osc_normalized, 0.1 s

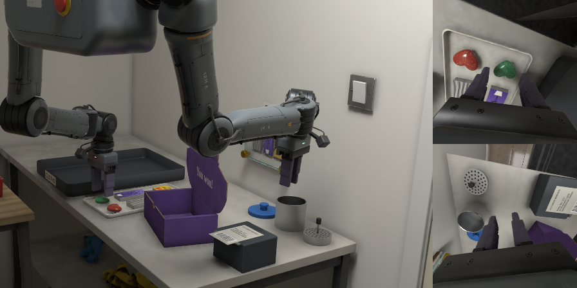R 507 -203 183, 0 7 -100, -100 -9 0, 28. L 344 361 48, 0 0 -100, 10 99 0, 58. Base. Camera -784 -1025 654, 74 62 -25, 65 -76 5

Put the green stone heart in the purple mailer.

[0.000, 0.000, 0.000, 0.000, 0.000, 0.000, 0.39, -0.003, -0.001, -0.060, 0.000, 0.004, 0.002, -0.24, 0.000, 0.000, 0.000]
